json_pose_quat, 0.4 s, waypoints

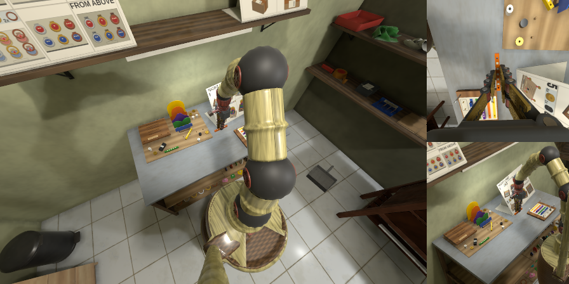R 530 -177 119, 1 1 -100, 100 1 1, 9. Base. Camera 38 156 868, 46 -26 -85, -49 -87 0
{"arm": {"position": [0.530, -0.177, 0.119], "rotation": [0.000, 0.704, 0.710, 0.008], "gripper": 0.009}, "base": [0.000, 0.000, 0.000]}

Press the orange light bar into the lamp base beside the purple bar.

{"arm": {"position": [0.498, -0.320, 0.114], "rotation": [0.003, 0.704, 0.710, 0.003], "gripper": 0.000}}
